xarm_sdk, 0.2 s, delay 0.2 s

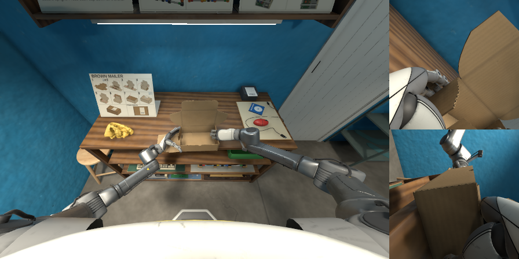R 617 -135 852, 65 31 -69, -22 95 22, 4, tips 17 41 132, 23 61 134, 7 62 134, -11 62 131. L 581 75 865, 5 -100 -5, -100 -5 2, 104, tips 6 35 117, 26 -128 125, 6 -128 125, -11 -129 121. Base. Head 0 52. Camera 126 0 1544, 61 0 -79, 0 -100 0
right.set_servo_cartesian([616.9, -135.1, 851.8, 162.7, 43.4, -178.9])
right.set_gripper_position(32)
right.move_thumb(17.2, 41.3, 132.3)
right.move_index(22.7, 61.0, 133.5)
right.move_middle(6.6, 61.8, 133.5)
right.move_ring(-10.9, 62.2, 131.5)
left.set_servo_cartesian([581.3, 74.5, 865.0, 160.9, -86.9, -67.9])
left.set_gripper_position(850)
left.move_thumb(6.1, 35.3, 117.3)
left.move_index(25.9, -127.9, 125.0)
left.move_middle(6.1, -128.4, 125.4)
left.move_ring(-11.1, -128.6, 121.4)
base.move(0.0, 0.0, 0.0)
head.move(0.0, 52.3)

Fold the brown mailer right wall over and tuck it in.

right.set_servo_cartesian([617.1, -136.0, 848.3, 161.8, 45.0, -178.4])
right.set_gripper_position(3)
right.move_thumb(21.1, 73.7, 115.5)
right.move_index(21.6, 45.5, 126.9)
right.move_middle(6.3, 55.4, 130.7)
right.move_ring(-10.8, 56.3, 129.4)
left.set_servo_cartesian([581.3, 75.4, 862.2, 175.7, -88.6, -83.0])
left.move_thumb(6.0, 37.9, 115.6)
left.move_index(26.0, -129.8, 123.5)
left.move_middle(6.1, -130.6, 123.8)
left.move_ring(-11.1, -130.8, 119.6)
base.move(-0.1, 0.0, 0.0)
